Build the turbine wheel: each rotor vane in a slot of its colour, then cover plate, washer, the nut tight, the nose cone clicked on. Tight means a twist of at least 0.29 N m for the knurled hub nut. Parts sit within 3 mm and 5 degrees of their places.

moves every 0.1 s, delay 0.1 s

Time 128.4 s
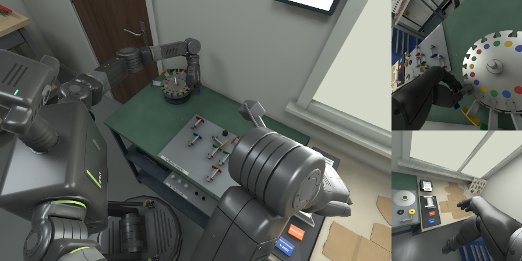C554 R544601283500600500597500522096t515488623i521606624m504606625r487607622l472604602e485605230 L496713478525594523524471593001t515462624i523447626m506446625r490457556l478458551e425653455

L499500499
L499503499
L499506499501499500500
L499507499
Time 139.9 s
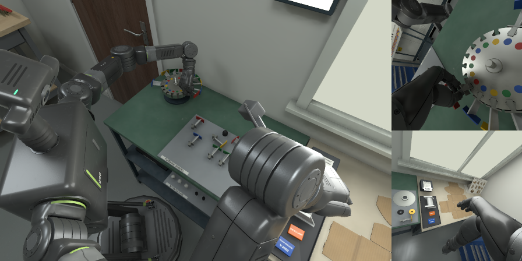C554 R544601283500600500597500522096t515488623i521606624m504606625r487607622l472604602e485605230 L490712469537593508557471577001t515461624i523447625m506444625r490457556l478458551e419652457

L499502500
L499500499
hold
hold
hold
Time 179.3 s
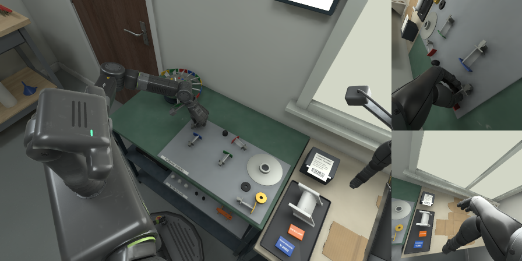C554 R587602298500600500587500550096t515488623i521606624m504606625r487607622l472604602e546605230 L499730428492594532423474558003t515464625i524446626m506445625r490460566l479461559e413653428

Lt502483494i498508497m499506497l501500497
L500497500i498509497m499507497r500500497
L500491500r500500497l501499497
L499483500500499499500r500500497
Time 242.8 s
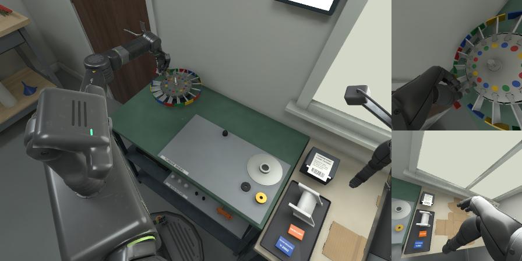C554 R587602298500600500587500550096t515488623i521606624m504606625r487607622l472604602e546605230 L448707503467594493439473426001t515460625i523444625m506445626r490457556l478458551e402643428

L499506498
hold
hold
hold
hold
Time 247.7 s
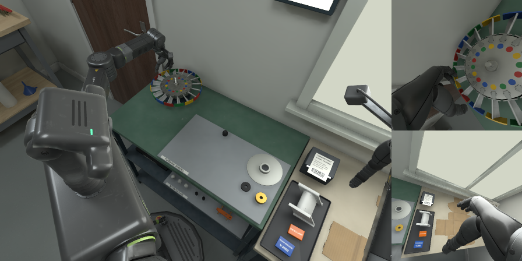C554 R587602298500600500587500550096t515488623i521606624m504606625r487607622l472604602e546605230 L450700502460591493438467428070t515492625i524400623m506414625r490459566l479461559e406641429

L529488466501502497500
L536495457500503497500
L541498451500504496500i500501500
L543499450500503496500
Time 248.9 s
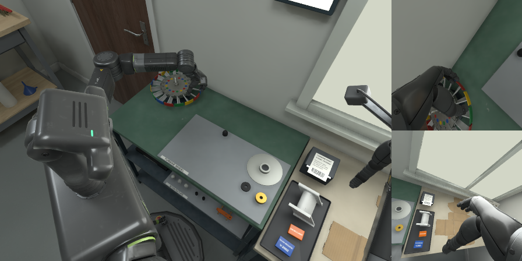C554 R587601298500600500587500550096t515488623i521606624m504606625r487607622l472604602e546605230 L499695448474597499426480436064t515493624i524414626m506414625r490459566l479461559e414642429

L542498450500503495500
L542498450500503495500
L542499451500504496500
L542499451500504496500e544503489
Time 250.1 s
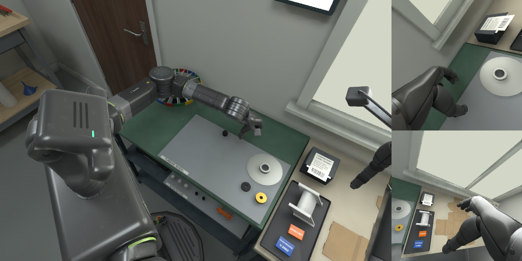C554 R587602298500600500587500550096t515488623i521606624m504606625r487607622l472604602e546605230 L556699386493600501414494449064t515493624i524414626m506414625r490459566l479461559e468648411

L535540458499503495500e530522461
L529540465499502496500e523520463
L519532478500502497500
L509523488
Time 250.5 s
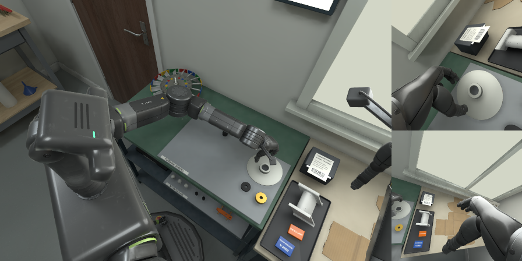C554 R587602298500600500587500550096t515488623i521606624m504606625r487607622l472604602e546605230 L572715367498600500412498453064t515493624i524414626m506414625r490459566l479461559e482657395

L502512497
hold
L499499502
hold
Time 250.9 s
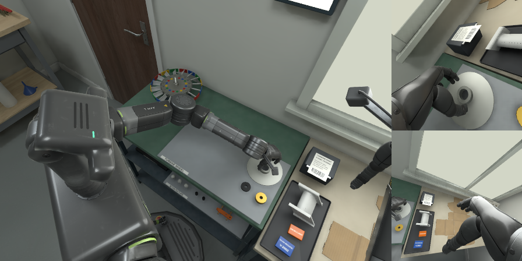C554 R587602298500600500587500550096t515488623i521606624m504606625r487607622l472604602e546605230 L575721364499600500411500454064t515493624i524414626m506414625r490459566l479461559e484660390

hold
L499504500
L499509501
L499514501
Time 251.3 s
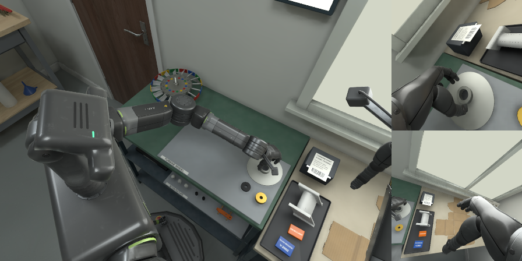C554 R587602298500600500587500550096t515488623i521606624m504606625r487607622l472604602e546605230 L575723364499600500411500454064t515493624i524414626m506414625r490459566l479461559e484661390

L499515500
L498512500
L499507500500500499500t500499500i500501500m500502500
L499504501t500493500i500506500m500507500
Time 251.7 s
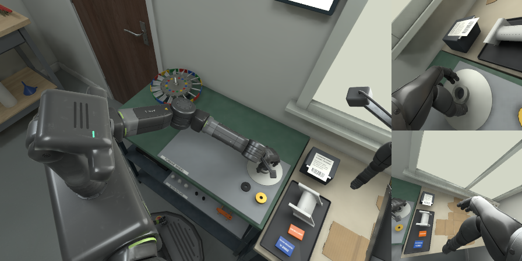C554 R587602298500600500587500550096t515488623i521606624m504606625r487607622l472604602e546605230 L576728364500600500411500454064t515493624i524414626m506414625r490459566l479461559e483664388

L498502501500501500500t500489500i500511500m500512500
L498499501t500489500i500511500m500512500
L498498500500500500500t500490500i500510500m500505500
L499498500t500503500m500499500
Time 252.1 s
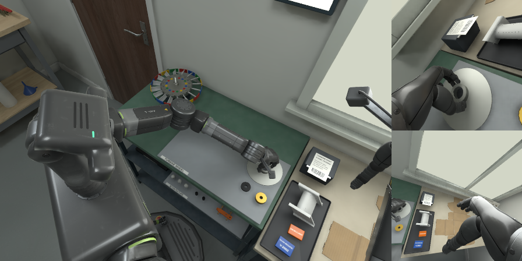C554 R587602298500600500587500550096t515488623i521606624m504606625r487607622l472604602e546605230 L575730364500600500411500455045t515484625i524424626m506424625r490459566l479461559e483665388

Lt500494499i500504499m500505499r500500499
Lt501482496i499508498m500510497r500500497l500499498
Lt502470493i498512497m500514496l501500497
Lt502471493i498512497r500500497l501500497
Lt502470492i498515497m499515496r500500497l501500498
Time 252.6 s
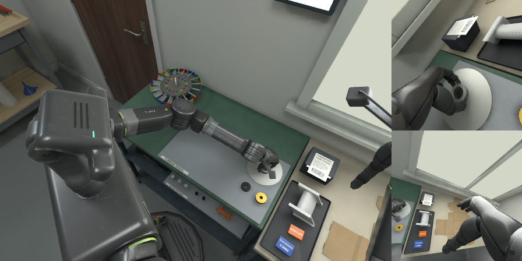C554 R587602298500600500587500550096t515488623i521606624m504606625r487607622l472604602e546605230 L575730364500600500411500454042t515483624i524427625m506426625r490459564l479461557e483665388

Li499515497l500500498
Lr499500497l500500498
Lt502477495i499512498m500512497l500500498
Lt501480496i499510498m500511497r500500497l500499498
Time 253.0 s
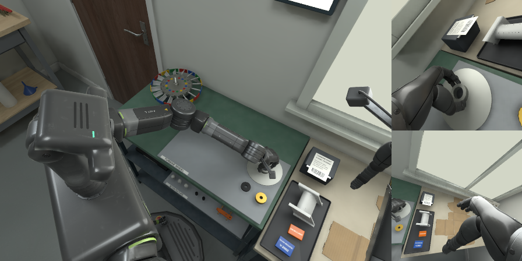C554 R587602298500600500587500550096t515488623i521606624m504606625r487607622l472604602e546605230 L575730364500600500411500454041t515483624i524427625m506426625r490460561l479461555e483665388

L498499501t501481496m500510497r500499497l500499498
L498499502i499509498l500499498
Lt501482496
Lt501481496r500499499l500499499
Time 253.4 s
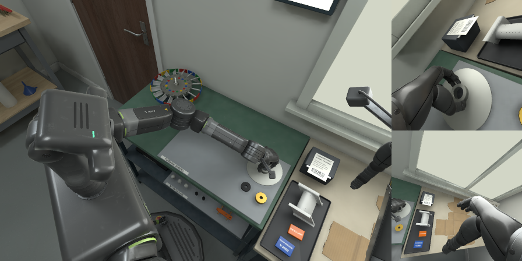C554 R587602298500600500587500550096t515488623i521606624m504606625r487607622l472604602e546605230 L575730365500600500411500454042t515483624i524427626m506426625r490459557l478460552e483665388

Lt501479496i499510498
Lm500511497r500499499
L498496501t501478496r500499499
L498489501i498510498
L499478500t502477495i498511498e502488505
L499465499t502474494i498512497m500513496e503481507
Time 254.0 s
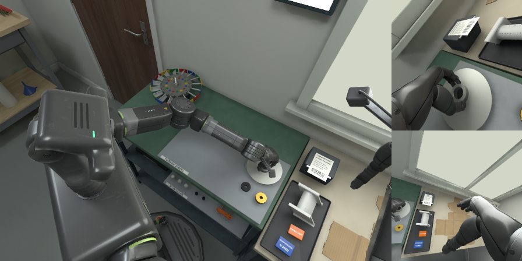C554 R587602298500600500587500550096t515488623i521606624m504606625r487607622l472604602e546605230 L575727365500600500411500454042t515483624i524427625m506426625r490457556l478459551e483664389

L498454501t502471493i498514497m499514496e503477509
L496448504t503470492m499515495e500475512
L491447510e495475517
L482449520e487476525
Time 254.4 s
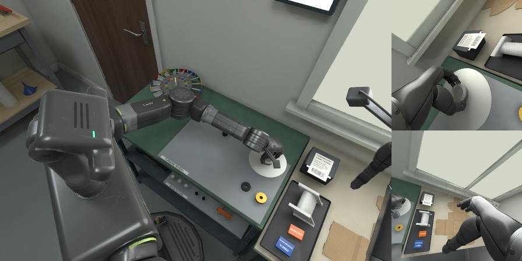C554 R587602298500600500587500550096t515488623i521606624m504606625r487607622l472604602e546605230 L574709366500600500411500454041t515483624i523427625m506426625r490457556l478459551e483655393

L473455531t502471493e476479534
L464465542e467484539
L458477548t501473493m500514496e459490540
L456487552500499500500t501474494i499513497m500513496e452495539
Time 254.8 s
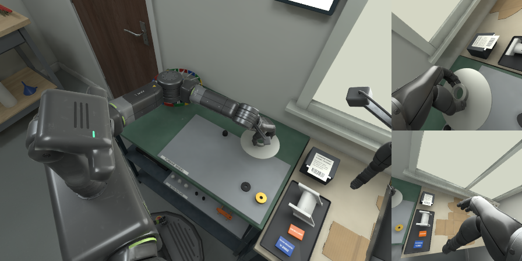C554 R587602298500600500587500550096t515488623i521606624m504606625r487607622l472604602e546605230 L562692380500600501411500454041t516483624i523427626m506426625r490457556l478459551e473647407

L456496551t501475494i499512497e450498534
L456499550t501476494m500512496e449499529
L456499551t501476495e447498525
L456499551e445496521
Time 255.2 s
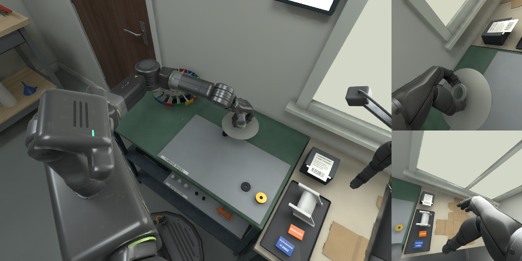C554 R587602298500600500587500550096t515488623i521606624m504606625r487607622l472604602e546605230 L544691401501600501411501454041t515483624i524427625m506426625r490457556l478459551e452645421

L456498550t501474494m500513496
L456498550
L457498550
L457499549
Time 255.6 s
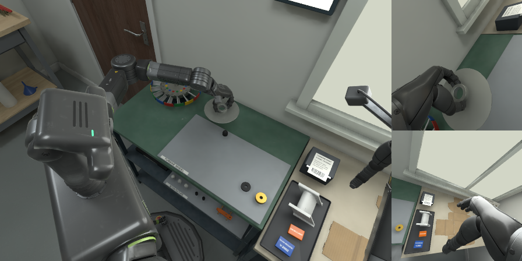C554 R587601298500600500587500550096t515488623i521606624m504606625r487607622l472604602e546605230 L525691422500600500411501454041t515483624i524427625m506426625r490457556l478459551e428644428

L457498549t502473493i499512497
L457498549
L457498550
L457498549
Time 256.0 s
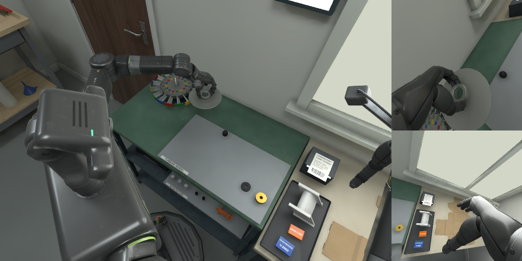C554 R587602298500600500587500550096t515488623i521606624m504606625r487607622l472604602e546605230 L507691444500600500411500454041t515483624i524427625m506426625r490457556l478459551e408642429

L457498549
L457498549
L458498548
L458498547
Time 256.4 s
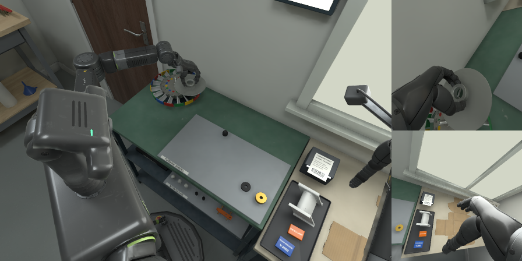C554 R587601298500600500587500550096t515488623i521606624m504606625r487607622l472604602e546605230 L488691465500600500411500454041t515483624i524427625m506426625r490457556l478459551e395640426

L460497545
L466497538
L475500528
L485508516
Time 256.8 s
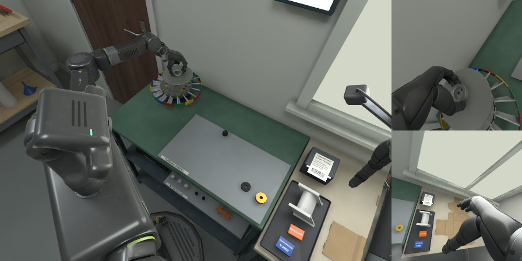C554 R587601299500600500587500550096t515488623i521606624m504606625r487607622l472604602e546605230 L473691483501600500411501454041t515483624i524427625m506426625r490457556l478459551e390640425

L493516506
L498523501e503501502
L500525500
L500521499
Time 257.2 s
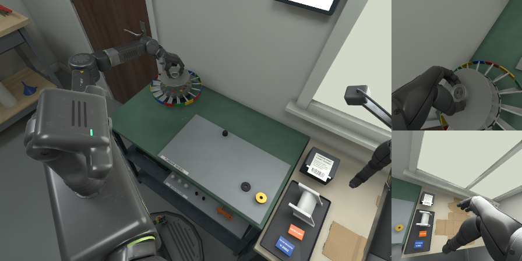C554 R587601298500600500587500550096t515488623i521606624m504606625r487607622l472604602e546605230 L470699486500600500411500454041t515483624i524427625m506426625r490457556l478459551e390640425

L499514498
L499505498
hold
hold
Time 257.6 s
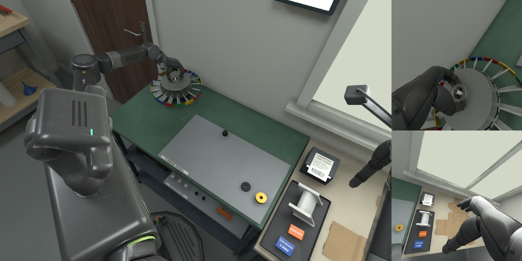C554 R587601298500600500587500550096t515488623i521606624m504606625r487607622l472604602e546605230 L470705486500600500411500454041t515483624i524427625m506426625r490457556l478459551e391641425

L500497499
L500498499
L500500499
L500501499
L500501499
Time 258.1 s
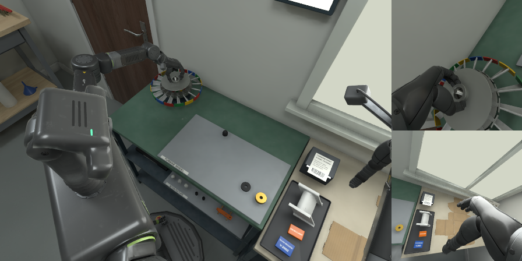C554 R587601298500600500587500550096t515488623i521606624m504606625r487607622l472604602e546605230 L470706486500600500411500454041t515483624i524427625m506426625r490457556l478459551e392642425

L500500499
L499500498
hold
L500499498
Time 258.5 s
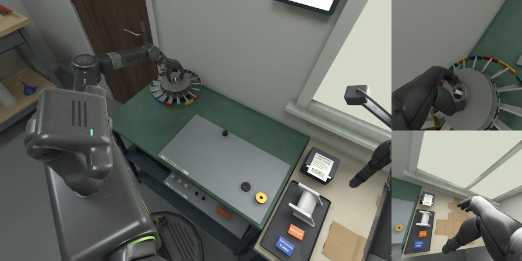C554 R587601298500600500587500550096t515488623i521606624m504606625r487607622l472604602e546605230 L470707486500600500411500454041t515483624i524427625m506426625r490457556l478459551e392642425

L501500498
L500502498
L499503499
L499504499
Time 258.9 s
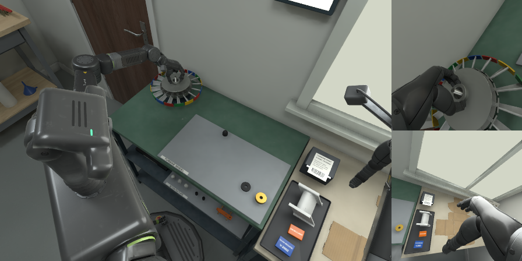C554 R587601298500600500587500550096t515488623i521606624m504606625r487607622l472604602e546605230 L470708486500600500411500454041t515483624i524427625m506426625r490457556l478459551e392642425

L499504499
L499503499
hold
Li498514497m500514495
